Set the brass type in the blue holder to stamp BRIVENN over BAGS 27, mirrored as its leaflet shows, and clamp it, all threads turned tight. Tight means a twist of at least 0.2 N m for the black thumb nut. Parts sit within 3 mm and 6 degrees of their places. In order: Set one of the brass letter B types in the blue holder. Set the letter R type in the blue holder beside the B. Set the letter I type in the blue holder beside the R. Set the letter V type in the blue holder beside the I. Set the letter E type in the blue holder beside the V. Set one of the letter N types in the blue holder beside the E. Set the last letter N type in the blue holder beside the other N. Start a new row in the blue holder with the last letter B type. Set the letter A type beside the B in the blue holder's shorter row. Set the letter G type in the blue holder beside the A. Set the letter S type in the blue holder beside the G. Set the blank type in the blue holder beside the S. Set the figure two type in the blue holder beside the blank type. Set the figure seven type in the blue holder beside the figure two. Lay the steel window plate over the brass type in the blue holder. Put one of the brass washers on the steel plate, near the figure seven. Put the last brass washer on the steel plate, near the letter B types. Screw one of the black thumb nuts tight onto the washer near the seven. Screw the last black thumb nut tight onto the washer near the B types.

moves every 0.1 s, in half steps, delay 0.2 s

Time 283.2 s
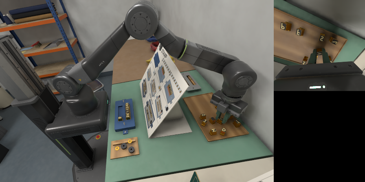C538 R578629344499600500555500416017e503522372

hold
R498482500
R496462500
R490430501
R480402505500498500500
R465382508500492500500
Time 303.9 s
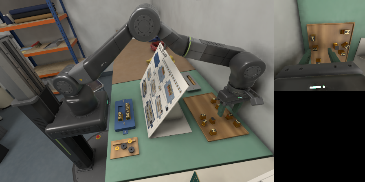C538 R585624349500600500401500484058e505525374

hold
hold
R496498502
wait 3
R498504500500496500500
R498512500500494500500
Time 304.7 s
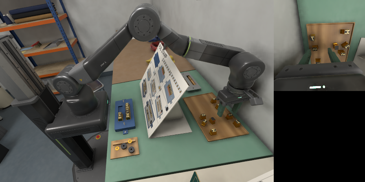C538 R585624349500600500401500484058e505525374

R498518500
R498520500
R498514500
R498508502
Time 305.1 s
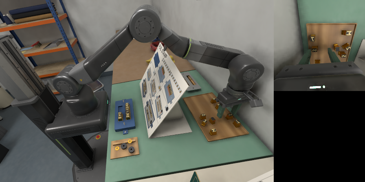C538 R585628349500600500402500481058e506527374

hold
hold
R498498500500500500460
R498498500500500500460
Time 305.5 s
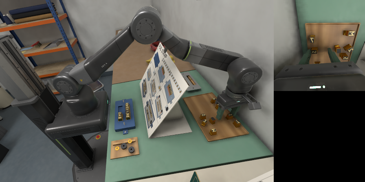C538 R585629349500600500402500481058e506527374

R500498500500500500460
hold
R498498502500500500460
R496498502500500500467
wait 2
